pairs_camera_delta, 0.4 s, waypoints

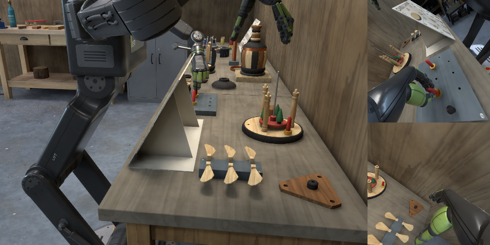R 178 -202 769, -1 93 36, 99 5 -11, 96, tips 15 -12 123, 21 106 124, 4 106 125, -13 107 122, -28 104 102. L 57 -168 1498, -1 93 36, -15 -36 92, 7, tips 15 -36 125, 24 -58 126, 6 -58 126, -10 -40 65, -21 -39 59. Base. Camera 464, 1 -93 -36

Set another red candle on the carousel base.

R: position x=+0 y=+0 z=+0 | L: position x=+0 y=-19 z=-8 grip=-7 thumb thumb_x=+0 thumb_y=-5 thumb_z=-1 index index_x=+0 index_y=+2 index_z=-1 middle middle_x=+0 middle_y=+2 middle_z=-1 ring ring_x=+0 ring_y=+0 ring_z=-2 little little_x=+0 little_y=+0 little_z=-2 | base forward=+0 left=+0 turn_left=+0.0
